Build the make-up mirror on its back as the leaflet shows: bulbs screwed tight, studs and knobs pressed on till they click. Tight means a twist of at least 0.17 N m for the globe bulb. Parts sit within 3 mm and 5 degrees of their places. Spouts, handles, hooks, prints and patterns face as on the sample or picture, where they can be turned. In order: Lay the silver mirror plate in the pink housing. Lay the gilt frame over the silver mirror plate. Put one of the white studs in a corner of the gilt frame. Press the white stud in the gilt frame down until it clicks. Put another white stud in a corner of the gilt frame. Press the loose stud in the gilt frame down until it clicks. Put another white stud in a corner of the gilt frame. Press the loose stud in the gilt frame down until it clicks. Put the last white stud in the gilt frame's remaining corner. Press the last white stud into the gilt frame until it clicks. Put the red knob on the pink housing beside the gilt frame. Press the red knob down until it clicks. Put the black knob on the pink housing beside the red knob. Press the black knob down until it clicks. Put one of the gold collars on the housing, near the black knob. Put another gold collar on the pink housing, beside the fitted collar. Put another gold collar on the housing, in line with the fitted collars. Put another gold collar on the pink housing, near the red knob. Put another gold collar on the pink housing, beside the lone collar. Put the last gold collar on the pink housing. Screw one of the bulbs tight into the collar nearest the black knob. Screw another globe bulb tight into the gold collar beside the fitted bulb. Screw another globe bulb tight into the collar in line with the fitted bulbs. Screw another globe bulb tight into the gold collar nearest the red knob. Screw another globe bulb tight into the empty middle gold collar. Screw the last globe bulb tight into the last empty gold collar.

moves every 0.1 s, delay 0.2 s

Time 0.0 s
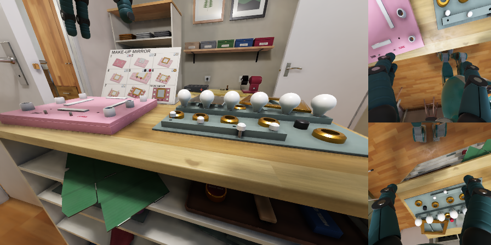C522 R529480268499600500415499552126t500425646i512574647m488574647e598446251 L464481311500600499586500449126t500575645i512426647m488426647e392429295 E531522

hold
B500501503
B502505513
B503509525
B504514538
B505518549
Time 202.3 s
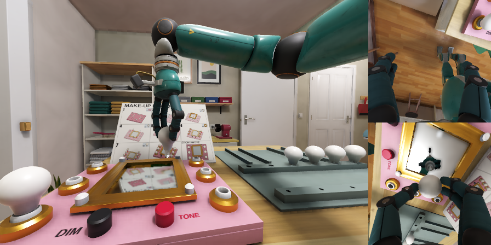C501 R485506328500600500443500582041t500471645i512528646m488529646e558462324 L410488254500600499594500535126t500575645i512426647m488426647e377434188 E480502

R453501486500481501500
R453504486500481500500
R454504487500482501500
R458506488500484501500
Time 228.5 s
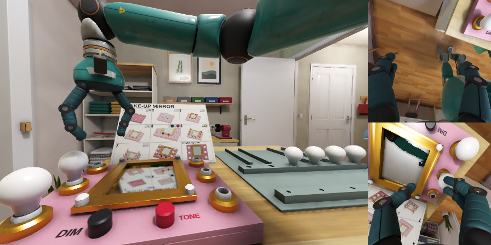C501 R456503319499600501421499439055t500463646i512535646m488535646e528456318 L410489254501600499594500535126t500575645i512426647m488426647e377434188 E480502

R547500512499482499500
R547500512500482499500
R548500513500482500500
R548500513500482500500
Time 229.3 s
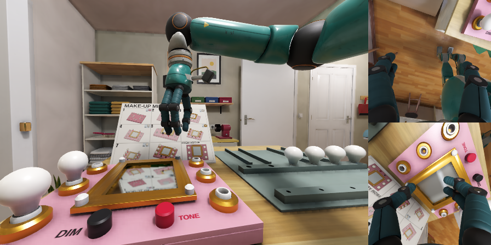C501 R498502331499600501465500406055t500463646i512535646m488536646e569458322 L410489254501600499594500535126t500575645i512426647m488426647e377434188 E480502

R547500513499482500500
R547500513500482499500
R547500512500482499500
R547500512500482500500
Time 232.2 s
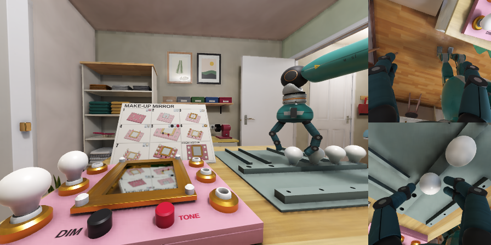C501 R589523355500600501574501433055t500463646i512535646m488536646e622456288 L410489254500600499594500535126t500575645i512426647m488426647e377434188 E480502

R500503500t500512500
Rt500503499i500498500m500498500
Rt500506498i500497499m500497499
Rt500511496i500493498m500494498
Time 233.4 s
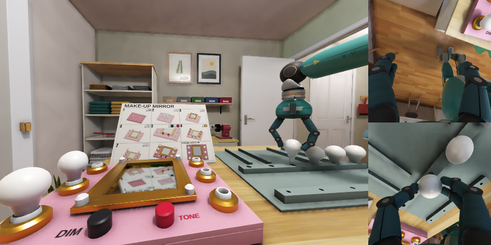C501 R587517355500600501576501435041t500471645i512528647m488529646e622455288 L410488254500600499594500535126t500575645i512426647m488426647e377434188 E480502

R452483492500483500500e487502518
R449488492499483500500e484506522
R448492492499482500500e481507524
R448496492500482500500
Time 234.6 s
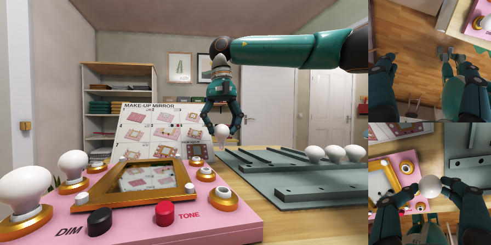C501 R523505345500600500600500506041t500471645i512528647m488529646e593462315 L410488254500600499594500535126t500575645i512426647m488426647e377434188 E480502

R448500494500482501500
R448501494500482500500
R447500495501483500500
R447500495500483501500
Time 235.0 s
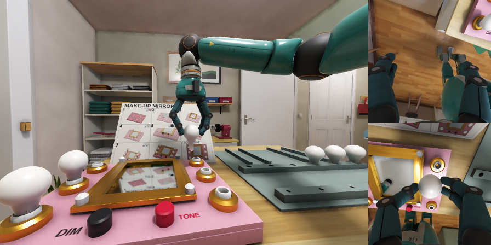C501 R500506342500600500594500533041t500471645i512528647m488529646e573464323 L410488254500600499594500535126t500575645i512426647m488426647e377434188 E480502

R448500495500482501500
R448501496500482500500
R447501496500482500500
R447502496501482501500
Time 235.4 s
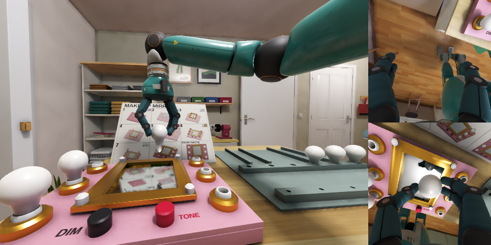C501 R477506340500600500582500557041t500471645i512528647m488529646e551464324 L410488254500600499594500535126t500575645i512426647m488426647e377434188 E480502

R447503496501482501500
R449505497500482501500
R453507497500484501500
R460508498501487500500
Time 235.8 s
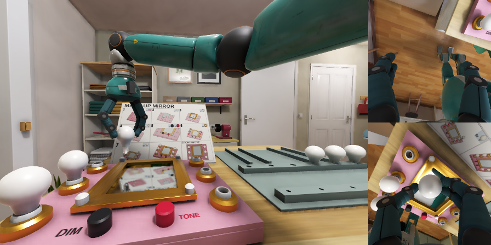C501 R454507338500600500563500577041t500471645i512528647m488529646e527463319 L410488254500600499594500535126t500575645i512426647m488426647e377434188 E480502

R472509499501491500500
R483509500501494501500
R492506501500497501500
hold
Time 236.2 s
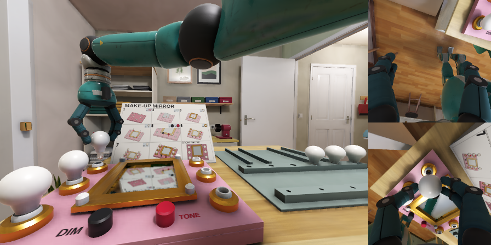C501 R439511337500600500549500587041t500471645i512528647m488529646e508463308 L410488254500600499594500535126t500575645i512426647m488426647e377434188 E480502

hold
hold
R500501500
R500502500501500500500
R500503500
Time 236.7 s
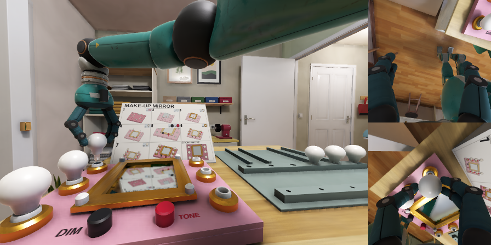C501 R437512337499600500547501588041t500471645i512528647m488529646e505463306 L410488254500600499594500535126t500575645i512426647m488426647e377434188 E480502

R501504500
R500505500
R500506500
R500506500
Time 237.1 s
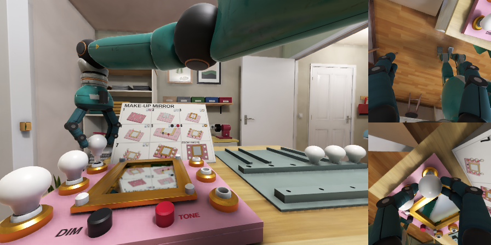C501 R437513337499600501547500588041t500471645i512528647m488529646e506464307 L410488254500600499594500535126t500575645i512426647m488426647e377434188 E480502

R500505500
R500504500
hold
hold
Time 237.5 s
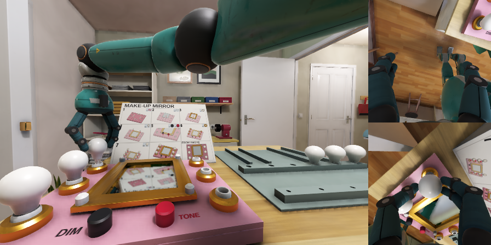C501 R437515337499600501547500588041t500471645i512528647m488529646e506465307 L410488254500600499594500535126t500575645i512426647m488426647e377434188 E480502

R500501500500519500500t500513497i500488497m500489497
R500500500499539500500
R500500500499548500500t500514497
R500500500500551500500
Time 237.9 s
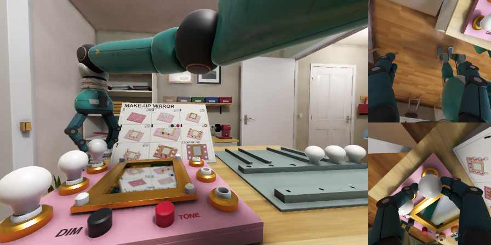C501 R437516337499600501557500582040t500471645i512528646m488528646e506466307 L410488254500600499594500535126t500575645i512426647m488426647e377434188 E480502

R500500500500551500500
R500501500500551500500
R500501500500551500500
R500500500500551500500
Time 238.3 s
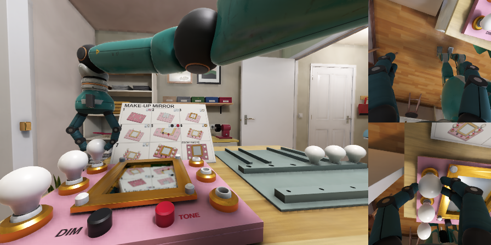C501 R437516338499600500597501522040t500471645i512528646m488528646e505465307 L410488254500600499594500535126t500575645i512426647m488426647e377434188 E480502

R500501500500552500500
R500501500500552500500
R500500500500551500500
R500501500500551500500
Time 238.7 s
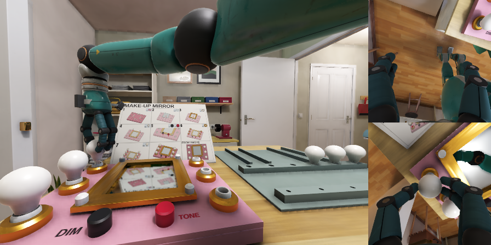C501 R437516338499600500585501448040t500471645i512528646m488528646e505466307 L410488254500600499594500535126t500575645i512426647m488426647e377434188 E480502

R500501500500551500500
R500501500500551500500
R500501500500552500500
R500500500500552500500
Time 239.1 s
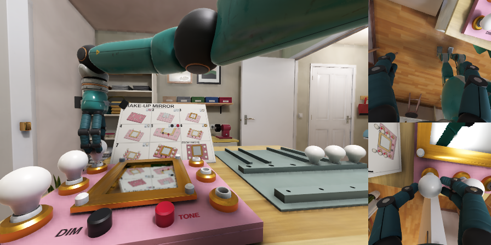C501 R437516338499600501525501403040t500471645i512528646m488528646e505466307 L410488254500600499594500535126t500575645i512426647m488426647e377434188 E480502

R500500500500551501500
R500501500500551501500
R500501500499551500500
R500501500499551500500
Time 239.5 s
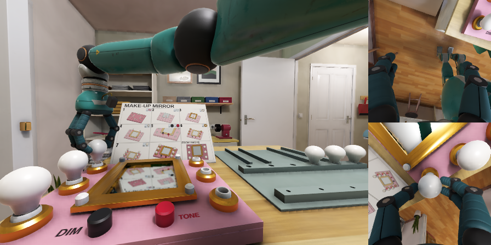C501 R438516338499600501450500413040t500471645i512528646m488528646e506466307 L410488254500600499594500535126t500575645i512426647m488426647e377434188 E480502

R500501500500552500500
R500501500500549500500t500511498i500491498m500492499
R500500500500535500500t500504499i500497499m500497499e500504500
R500500500500519500500t500499500i500501500m500501500
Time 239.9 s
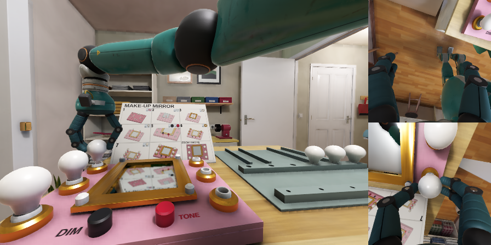C501 R438516338500600500404500473040t500471645i512528646m488528646e506466307 L410488254500600499594500535126t500575645i512426647m488426647e377434188 E480502

R500501500500501500500t500498500i500502500m500502500
R500501500500485500500t500497500i500503500m500503500
R500500500500466500500t500496500i500504500m500504500
R500500501500452500500t500496500i500504500m500504500
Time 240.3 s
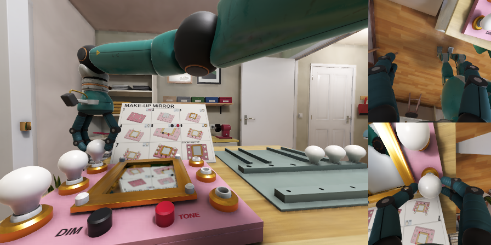C501 R438516338500600500400500504044t500469646i512529646m488530646e505467307 L410488254500600499594500535126t500575645i512426647m488426647e377434188 E480502

R500500501500446500500
R500500500500445500500
R499500500500445500500
R499500500500445500500
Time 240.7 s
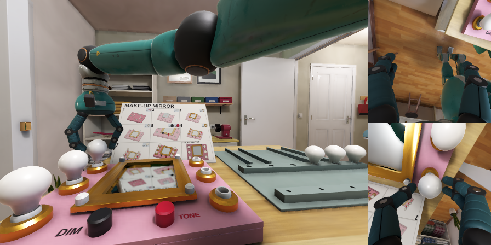C501 R438516338500600500417500444052t500465646i512533646m488533646e505466307 L410488254500600499594500535126t500575645i512426647m488426647e377434188 E480502

R499500500500445500500
R500499500500445500500
R500500500500445500500
R500500500500445500500
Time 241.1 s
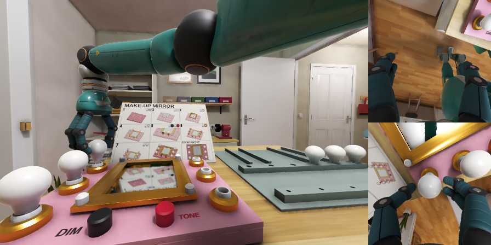C501 R437516338499600500486500401053t500464646i512534646m488534646e505466307 L410488254500600499594500535126t500575645i512426647m488426647e377434188 E480502

R499500500500445500500
R499500500500445500500
R499500499500444500500
R500500500500445500500
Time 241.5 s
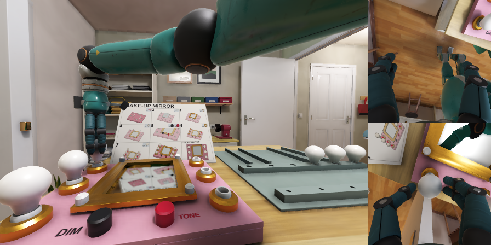C501 R437516338499600500563500423053t500464646i512534646m488534646e505466307 L410488254500600499594500535126t500575645i512426647m488426647e377434188 E480502

R500500500500445500500
R500500500500445500500
R500500499500445500500
R501500499500445500500
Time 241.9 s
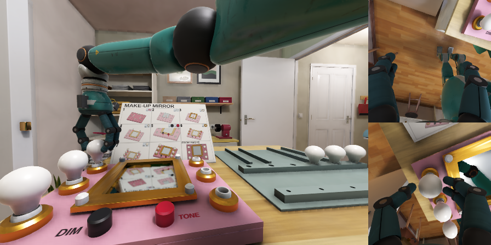C501 R437516338499600500600501495053t500464646i512534646m488534646e505465307 L410488254500600499594500535126t500575645i512426647m488426647e377434188 E480502

R501500500500445500500
R500501500500445500500
R500500500500445500500
R500500500500445500500
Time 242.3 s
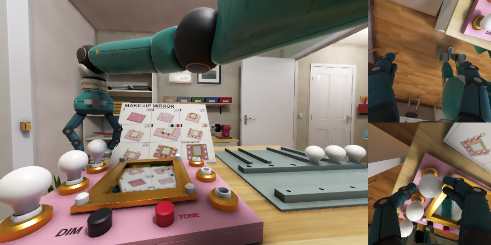C501 R437516337499600500571500570053t500464646i512534646m488534646e506465307 L410488254500600499594500535126t500575645i512426647m488426647e377434188 E480502

R501500500500445500500
R501500500500445500500
R501500500500445500500
R500500500500446500500
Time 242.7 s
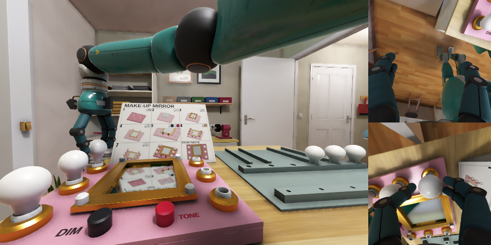C501 R437516337499600500497500600053t500464646i512534646m488534646e506465307 L410488254500600499594500535126t500575645i512426647m488426647e377434188 E480502

R500500500500451500500
R500500500500460500500t500504500i500496500m500496500
R500500500500478500500t500511500i500489500m500489500
R500500500500495500500t500504499i500497500m500497500
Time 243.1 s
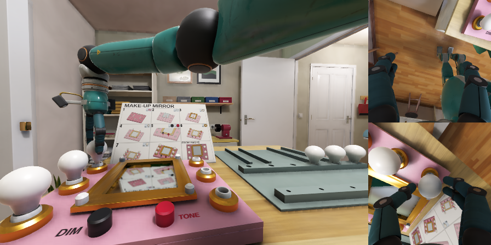C501 R438516337499600500427499568053t500464646i512534646m488534646e506465307 L410488254500600499594500535126t500575645i512426647m488426647e377434188 E480502

R500500500500502500500t500502500i500498500m500498500
Rt500505498i500497499m500497499
Rt500512497i500492498m500492498
Rt500516496i500489498m500489498
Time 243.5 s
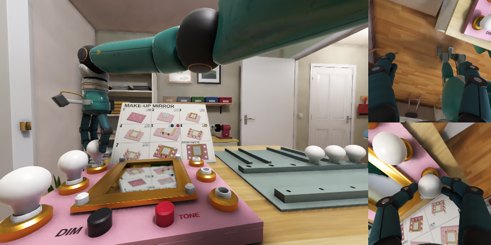C501 R438516337499600500416499554044t500469645i512529647m488530646e506465308 L410488254500600499594500535126t500575645i512426647m488426647e377434188 E480502

R500500500500503500500i500489498m500489498
R500500500500519500500m500489498
R500500500500538500500
R500500500500549500500
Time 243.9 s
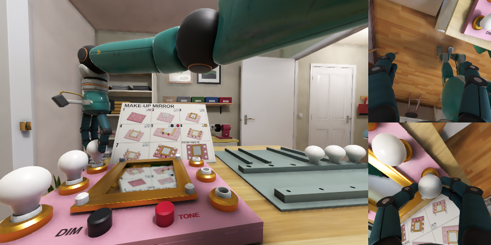C501 R438516337499600500419499559040t500471645i512528646m488528646e506465308 L410488254500600499594500535126t500575645i512426647m488426647e377434188 E480502

R500500500500553500500
R499500500500554500500
R499500500500555500500
R500500500500555500500e498504499
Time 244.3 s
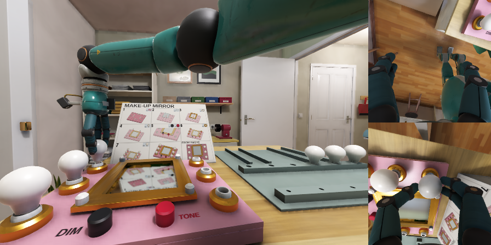C501 R437516337499600501479499598040t500471645i512528646m488528646e506465308 L410488254500600499594500535126t500575645i512426647m488426647e377434188 E480502

R500501500500555500500
R500501500500555500500
R500500500500554500500
R500500500500554501500
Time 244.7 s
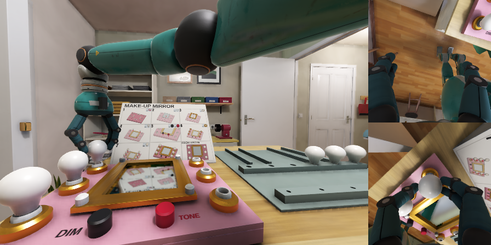C501 R437517337500600501558500582040t500471645i512528646m488528646e506466307 L410488254500600499594500535126t500575645i512426647m488426647e377434188 E480502

R500500500500555501500
R500500500500555500500
R500500500500555500500
R500500500500555500500
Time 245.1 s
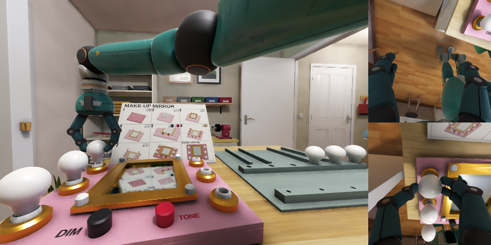C501 R437517338499600501599501513040t500471645i512528646m488528646e506466307 L410488254500600499594500535126t500575645i512426647m488426647e377434188 E480502

R500500500500554501500
R500500500500554501500
R500500500500555500500
R500500500500555500500
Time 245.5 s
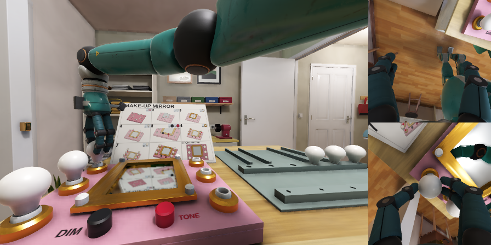C501 R437517338499600501577501437040t500471645i512528646m488528646e505466307 L410488254500600499594500535126t500575645i512426647m488426647e377434188 E480502

R500500500500555500500
R500500500500555501500
R500500500500555501500
R500500500500554500500
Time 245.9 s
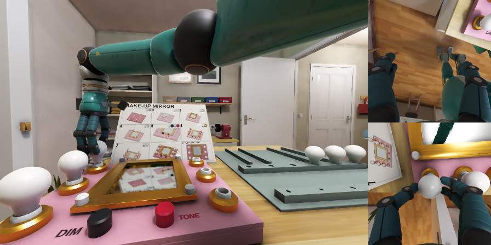C501 R438517338500600500506500400040t500471645i512528646m488528646e505466307 L410488254500600499594500535126t500575645i512426647m488426647e377434188 E480502

R500501500500554500500
R500500500500555500500
R500500500500555500500
R500501500500555500500
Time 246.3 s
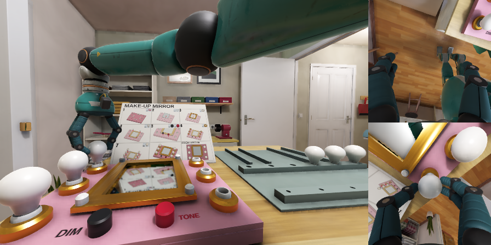C501 R438517338499600500431500427040t500471645i512528646m488528646e506466307 L410488254500600499594500535126t500575645i512426647m488426647e377434188 E480502

R500500500500552500500t500511497i500492498m500492498
R500500500500538500500t500504499i500497499m500497499
R500500500500520500500t500499500i500501500m500501500
R500500500500501500500t500498500i500502500m500502500
